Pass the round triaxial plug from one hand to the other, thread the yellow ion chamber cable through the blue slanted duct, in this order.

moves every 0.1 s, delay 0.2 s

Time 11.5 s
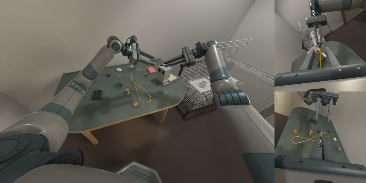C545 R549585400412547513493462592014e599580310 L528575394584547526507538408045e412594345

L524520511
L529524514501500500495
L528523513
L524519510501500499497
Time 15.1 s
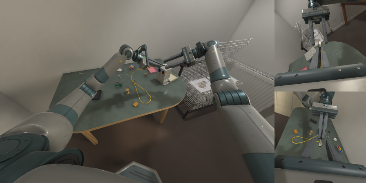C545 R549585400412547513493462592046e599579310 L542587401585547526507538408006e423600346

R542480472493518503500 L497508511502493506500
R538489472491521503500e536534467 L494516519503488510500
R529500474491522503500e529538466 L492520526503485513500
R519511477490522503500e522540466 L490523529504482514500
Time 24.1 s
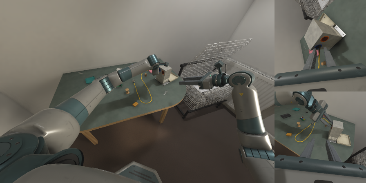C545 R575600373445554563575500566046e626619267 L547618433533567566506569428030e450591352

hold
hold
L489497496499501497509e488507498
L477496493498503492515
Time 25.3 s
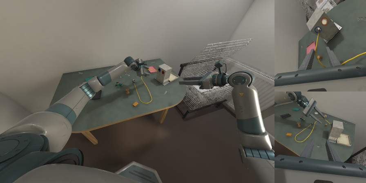C545 R576600373445554563575500566046e626619267 L525620432558560555516559420048e422599346

L497499499500501498500
hold
L500499499
hold
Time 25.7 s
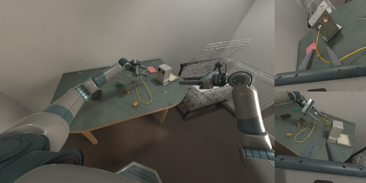C545 R576600373445554563575500566046e626619267 L521621433564556553517556419051e415600344

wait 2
L502498503497498498494
L504497506495495495489
L506497509492493493500
L506497510492493493494
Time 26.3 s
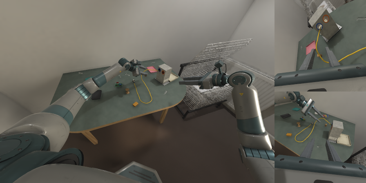C545 R576600373445554563575500566046e626619267 L521620434564556553519555419040e415600344

L506497509494495495500
L504497507497497497500
hold
L501498502
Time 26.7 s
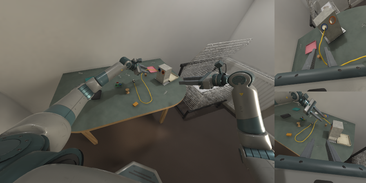C545 R576600373445554563575500566046e626619267 L523620437564556552528546416034e419601345

L500498500
L500498500500500500466
hold
hold
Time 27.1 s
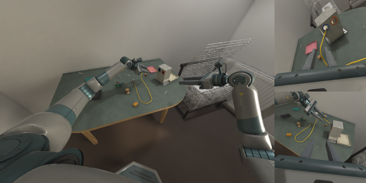C545 R576600373445554563575500566046e626619267 L524620438564556553529546416034e420600345

hold
hold
hold
hold
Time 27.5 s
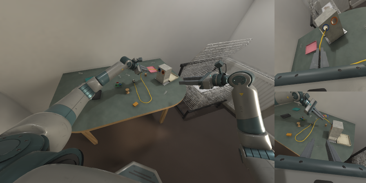C545 R576600373445554563575500566046e626619267 L524620438564556552529546416004e421600345

L505494495499499504500
L512488492497498509500
L520481487495497516500
L525478485494496520500
L530481485493494520500
L533488488492493517500
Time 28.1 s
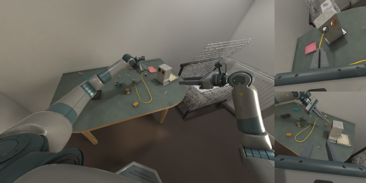C545 R576600373445554563575500566046e626619267 L527617437559562552527546415004e425596348

L535499493491492511500
L535508496491492506500
R499499499 L531513499492493502500
L525513499494494500526
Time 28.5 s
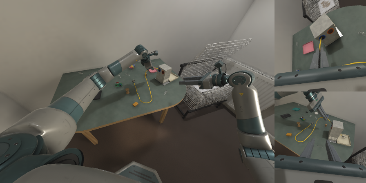C545 R576600373445554563575500566046e626619267 L536613433543575550524544413004e441586354

L515509499
L507504499
hold
hold
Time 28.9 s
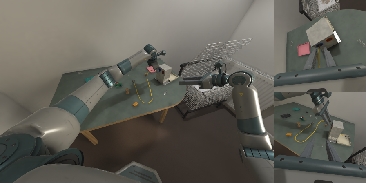C545 R575600373445554563575500566046e626619267 L546617433537581545530536412030e454584354

hold
hold
hold
hold
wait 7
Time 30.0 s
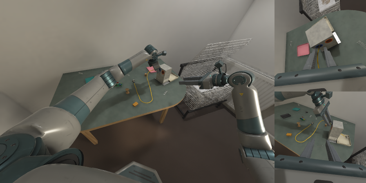C545 R575600373445554563575500566046e626619267 L547618433537581546530536412030e455584354

hold
hold
hold
L497488493500499500509
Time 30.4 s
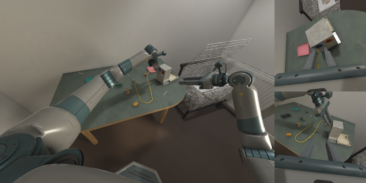C545 R575600373445554563575500566046e626619267 L547618433537581546530536412030e455584354

L495478486500499500518
L490466476
L485460467500500500505
L480459461
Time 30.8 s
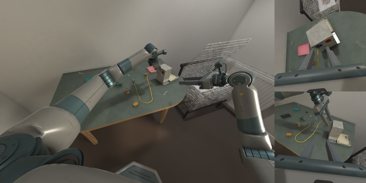C545 R575600373445554563575500566046e626619267 L546614430536581546531536412048e453583354

L477460457499501500504e475494502
L475462455e476495501
L476463455499500500503
L477468460
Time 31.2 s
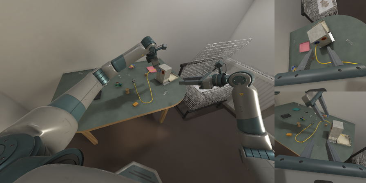C545 R575600373445554563575500566046e626619267 L540601418537581546531536412057e445581355

L481473467
L488483478
L494491488
hold
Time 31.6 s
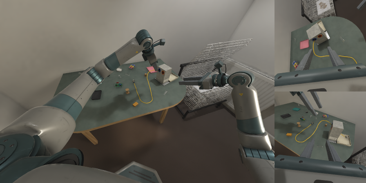C545 R575600373445554563575500566046e626619267 L533591406537581546531536412060e438579356

hold
hold
hold
hold
